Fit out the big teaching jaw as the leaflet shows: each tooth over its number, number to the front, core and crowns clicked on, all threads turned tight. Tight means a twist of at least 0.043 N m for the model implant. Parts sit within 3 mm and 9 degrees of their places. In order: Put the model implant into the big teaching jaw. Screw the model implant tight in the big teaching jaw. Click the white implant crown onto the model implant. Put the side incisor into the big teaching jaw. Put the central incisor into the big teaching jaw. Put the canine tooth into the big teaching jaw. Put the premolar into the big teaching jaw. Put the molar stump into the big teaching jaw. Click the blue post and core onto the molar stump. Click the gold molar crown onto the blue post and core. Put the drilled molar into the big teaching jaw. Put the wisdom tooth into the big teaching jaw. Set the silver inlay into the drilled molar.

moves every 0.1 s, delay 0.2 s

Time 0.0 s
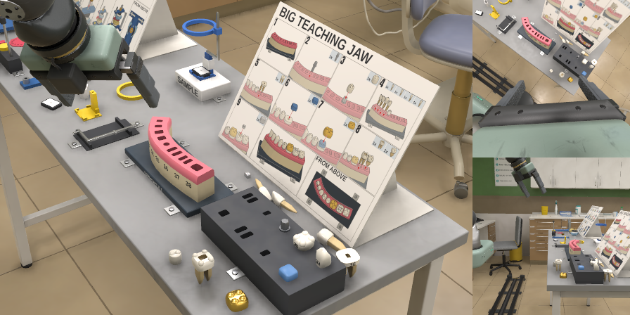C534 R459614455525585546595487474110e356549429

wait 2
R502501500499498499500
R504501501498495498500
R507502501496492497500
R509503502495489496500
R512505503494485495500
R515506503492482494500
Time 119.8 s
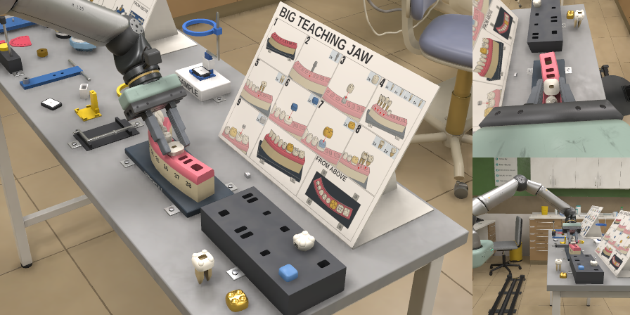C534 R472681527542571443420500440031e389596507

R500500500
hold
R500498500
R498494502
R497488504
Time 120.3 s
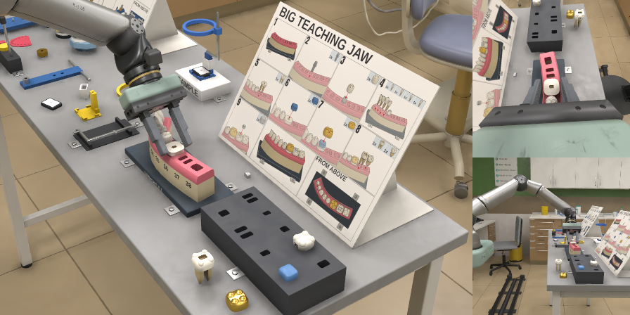C534 R472681527542571443420499440041e389596507

R499483501502500501500
R504482492504500502495
R514490475507501504500
R523501463509501506500
R527506456510501507500
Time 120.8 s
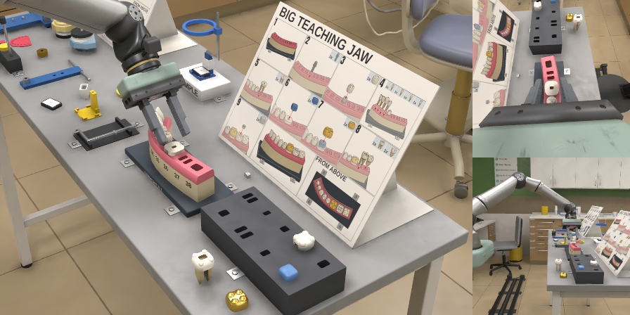C534 R472675526541573445420500440036e389591504

R526505455510501507500
R527504455511501507500
R527504455511501507500
R527503455511500507500e525491467
R527503456511500507500
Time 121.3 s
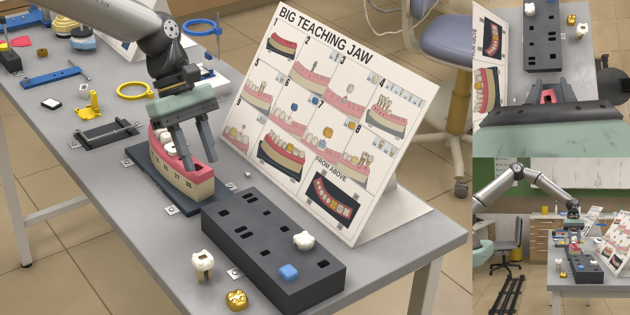C534 R485676506531585457419500442036e401581488

R527502456511501507500
R527501455510501507500
R527501456510501507500
R527501457511501507500
R526500456511501507500
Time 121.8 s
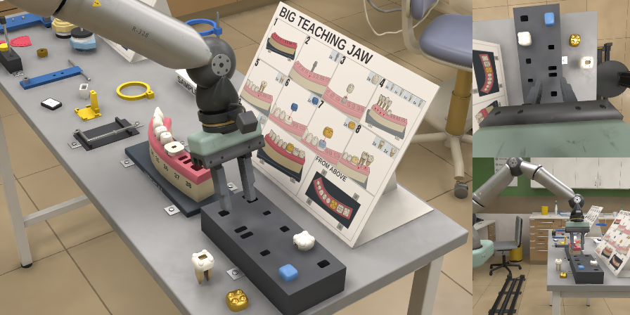C534 R502678479516596477418500443036e416578469

R525499458510501507500
R521500466509500506500
R516500474507500504500
R510499483504500502500
R506500490502500501500
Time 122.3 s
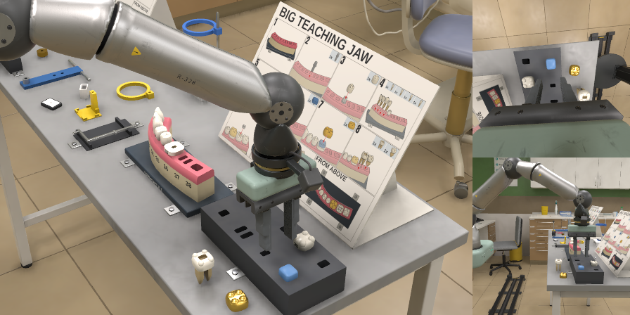C534 R516678457503600495417500444036e431585449

R503500496
R501500499
hold
hold
hold
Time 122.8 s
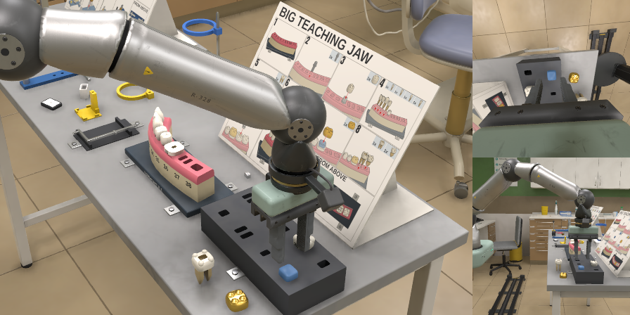C534 R519677452500600499417500444036e434587445

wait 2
R499506500500501500500
R499513501
R499519501
R500520501501500500500e505508504
R500516500
R500511500
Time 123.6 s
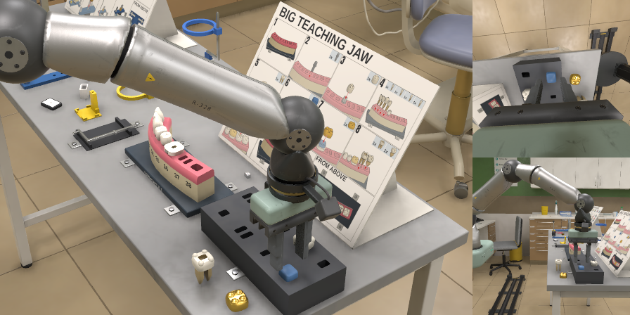C534 R519683452500600499417500445036e435589445

hold
hold
R500500500500501500474
hold
hold
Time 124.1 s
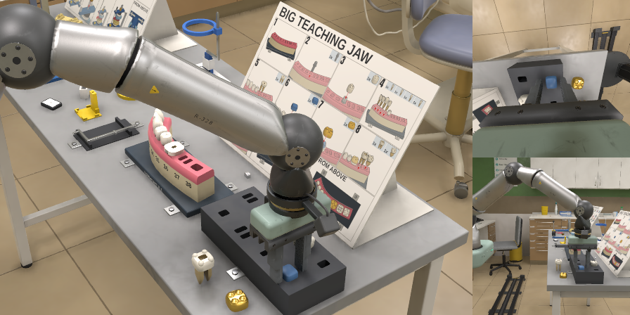C534 R519688452500600500417500445036e436591446

hold
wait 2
R500494500
R499487501
R497482505
R493483512500499500500
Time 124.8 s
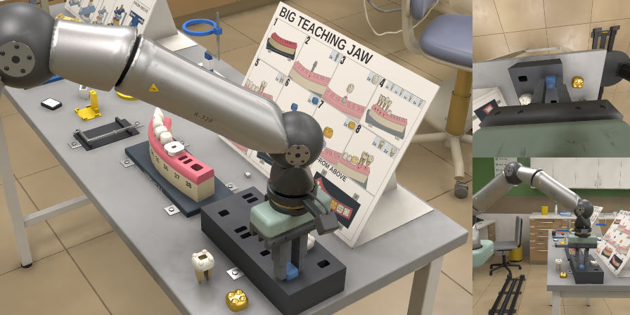C534 R519686452500600500416500446021e436591446

R485487525
R478493536
R475496543499499501500
R474497544
R473497544500499500500
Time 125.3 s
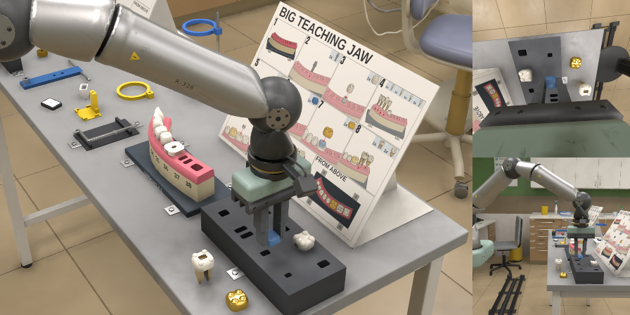C534 R511679465501600500417500445021e430584450

R473496545
R473496545500499500500
R473497545500498501500
R473497545e484495520
R473496545e484496521
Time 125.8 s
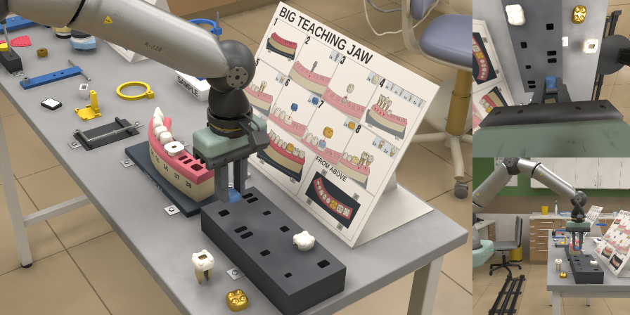C534 R496677489500600500418500443021e421578460

R473496545500499500500e485497519
R474497544
R474497544500499500500
R475497542
R479497534500499500500
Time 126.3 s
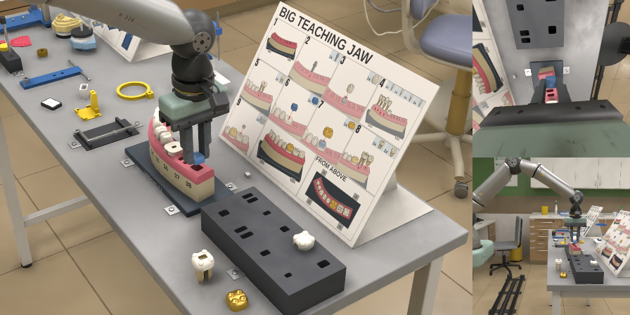C534 R480675514500600500419500442021e412576470

R485498526
R490499517
R494500510
hold
hold
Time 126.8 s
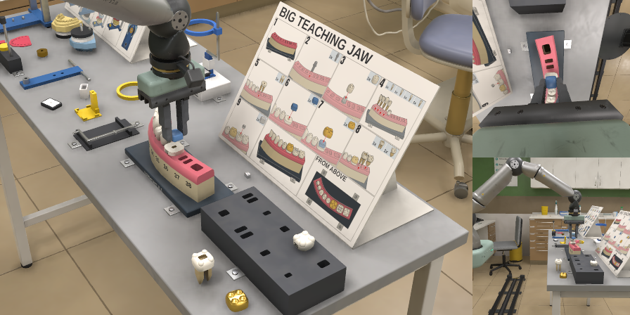C534 R471674528500600499419500441021e408577477

hold
hold
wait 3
R499504501501499500500
R499508501
R500510501
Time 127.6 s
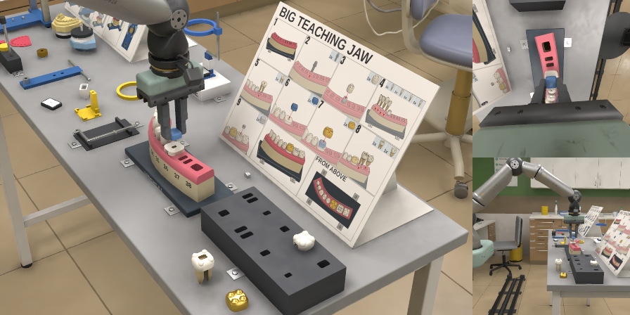C534 R471674529500600500419500441021e407577477

R500510500
R500510500
R500509500
R500509500
R500510500
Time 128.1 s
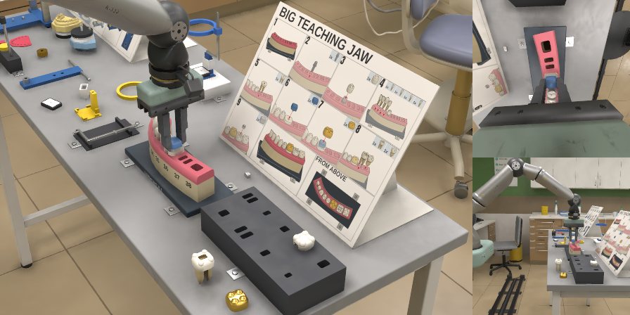C534 R471680529500600500420500440021e409578478

R500512500
R500513500
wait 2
R500508500
R500503500
R500499500
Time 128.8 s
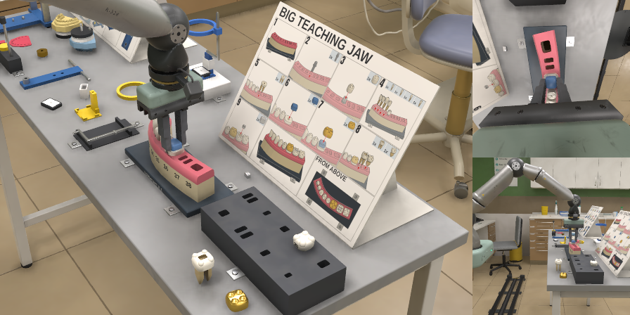C534 R470680529500600501420501440021e409579478

R500496500
hold
R500498500
hold
hold
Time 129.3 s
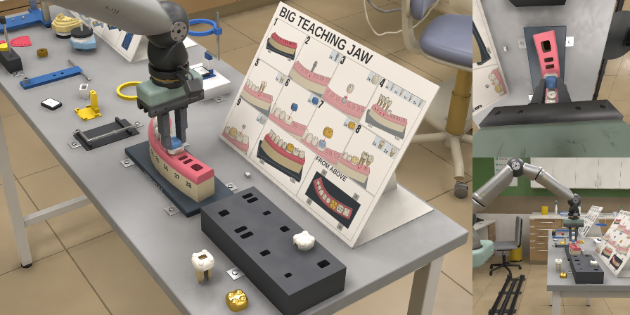C534 R470679529500600500420500440021e409578478

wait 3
R500502500
R500504500
hold
R500501500500500500511
hold
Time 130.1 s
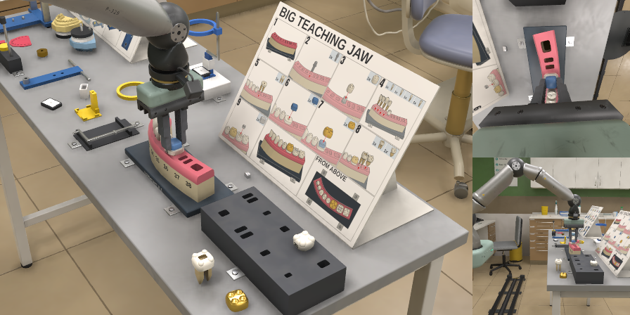C534 R470680529500600500420500440021e409578478

hold
hold
R500499500
R500494500
R500487499
R499478494
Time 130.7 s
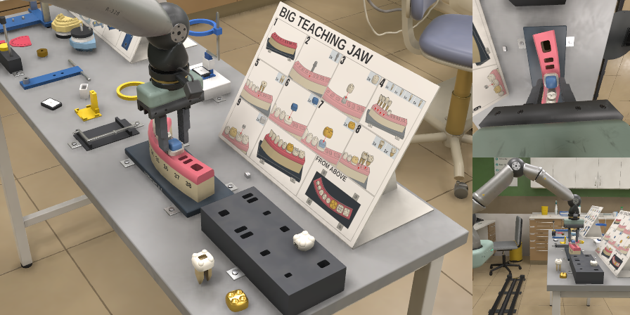C534 R470680529500600500420500440032e409579478

R498473487500501500513
R496477470500502500500e486481483
R496486455500503500500e486479478
R499493448500503501500
R504498447499503501500
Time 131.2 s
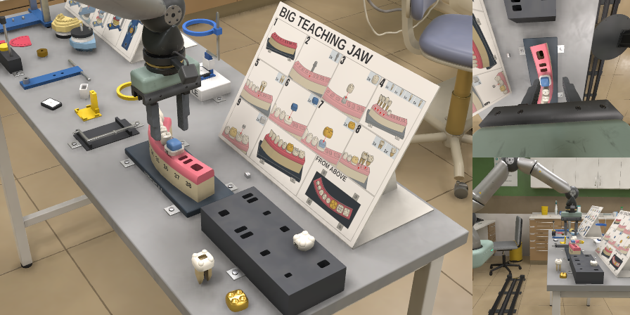C534 R469669520500600501419500442045e404572472

R508503447499504500500
R510506448500504500500
R513508448500504500500
R516510449500504500500
R518513451500504500500
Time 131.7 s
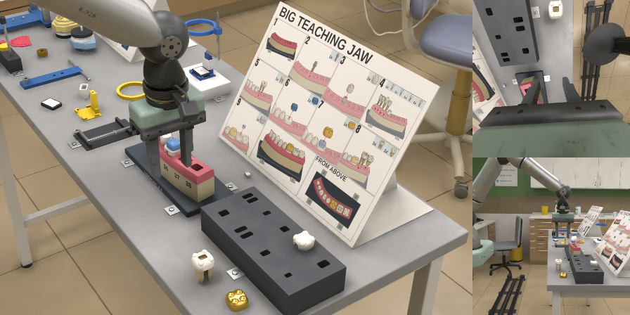C534 R473669491500600501415500447045e402565459

R520516453499504500500
R522518455499504500500
R525520457500503500500
R527523461500503500500e527517493
R529525467500503499500
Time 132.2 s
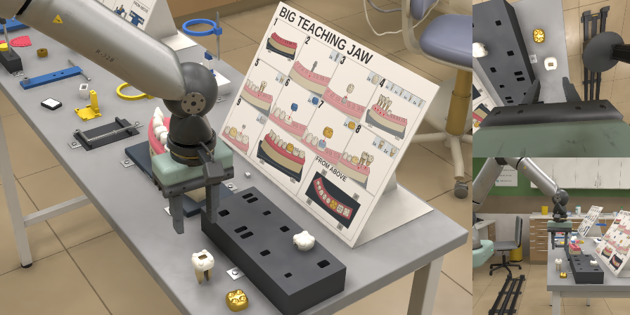C534 R485677465500600500411500454045e410567451

R526523477500503499500
R520518483
R513512490499501500500
R507507494
R503503498
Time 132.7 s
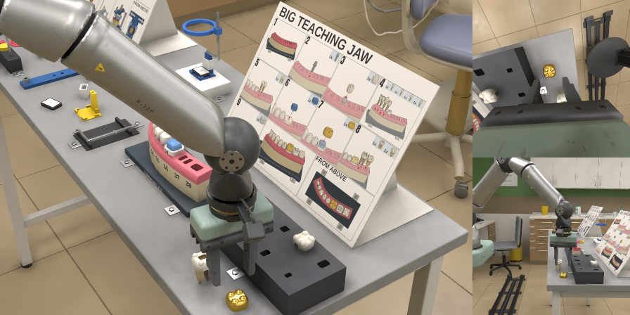C534 R498689451500600500409500458045e424577448

R501501499
hold
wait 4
R500506501501500500500
R499513501
R499518501
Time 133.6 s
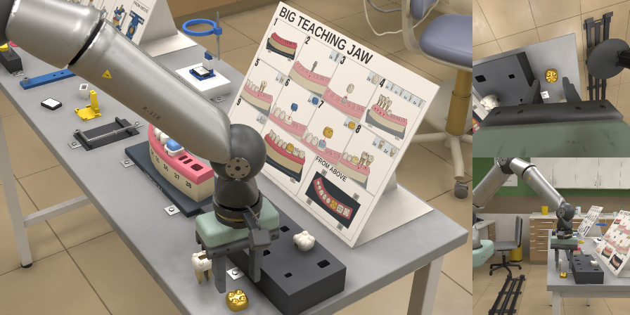C534 R500690450500600499409500458045e426579447

R500520501
R500517500
R500511499
hold
R500501500
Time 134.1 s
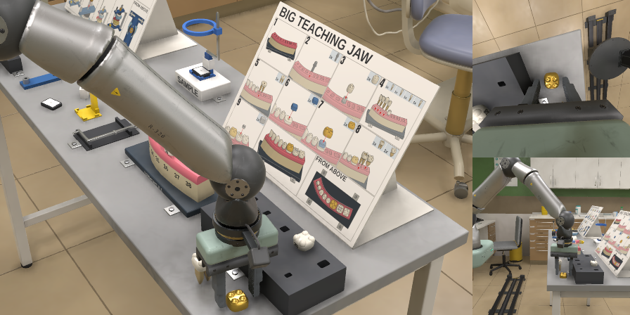C534 R500699450500600500409500458045e430583448

R500500500501500500474
hold
hold
hold
hold
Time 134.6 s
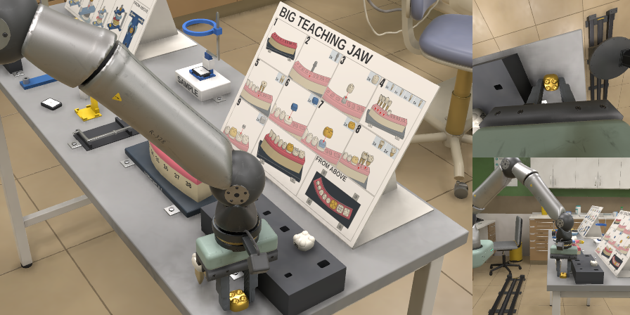C534 R499700450500600501409500458031e430583447

hold
R500494500
R500486501
R499478503
R498472507
R494469518499499500500
